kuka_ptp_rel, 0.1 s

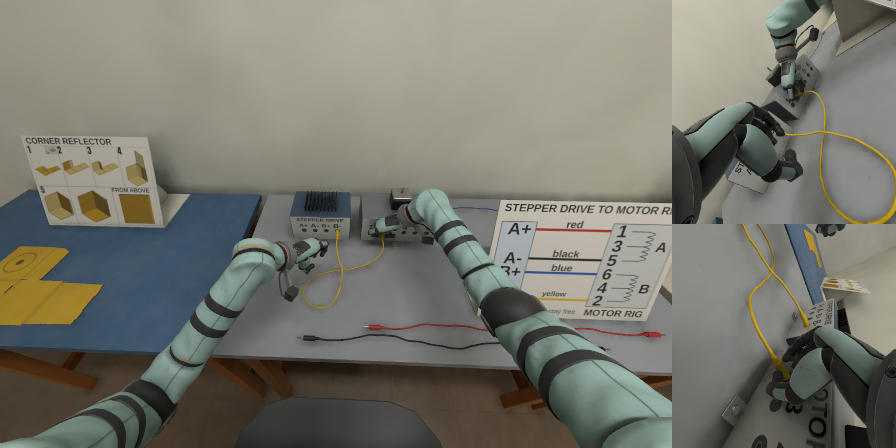R joints 50 18 -17 56 86 -84 -59, 604 -122 41, 31 0 -95, 0 100 0, 9, tips 16 24 90, 15 55 92, 5 37 61. L joints 19 19 -23 118 49 -80 24, 456 65 104, 23 -18 -96, -75 60 -30, 14, tips 14 -21 90, 15 -58 91, 5 -37 62. Torso joints 316. Base. Camera 107 3 598, 70 3 -71, 4 -100 0

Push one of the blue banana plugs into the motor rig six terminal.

R: PTP_REL {A1 0.55, A2 0.95, A3 -0.26, A4 2.27, A5 1.74, A6 -3.08, A7 4.34}
R: GRIP(8.9)
R: SET_thumb({thumb_x -0.9, thumb_y 0.1, thumb_z 0.1})
L: GRIP(14.1)
